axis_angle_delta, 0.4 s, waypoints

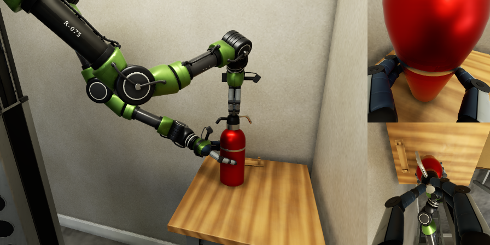R 664 1 1078, 0 -1 -100, -39 -92 1, 10, tips 0 -13 144, 12 11 146, -12 16 147. L 655 0 891, 91 -23 -34, -24 -97 0, 88, tips 0 52 145, 12 -53 147, -12 -53 147. Base. Camera 337 -806 1333, 16 93 -33, 98 -18 -4

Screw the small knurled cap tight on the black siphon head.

right position: -0.2 0.0 1.8; rotation: 0.47 -0.57 0.68 0.1; gripper: 1.8; thumb: 0.0 -0.5 0.1; index: 0.0 0.6 0.0; middle: 0.0 0.5 0.0
left position: -0.1 0.0 0.0; rotation: -0.53 0.12 -0.84 0.1; gripper: 9.7; thumb: 0.0 0.5 0.0; index: 0.0 -0.5 0.0; middle: 0.0 -0.5 0.0
base: 0.0 0.0 0.0
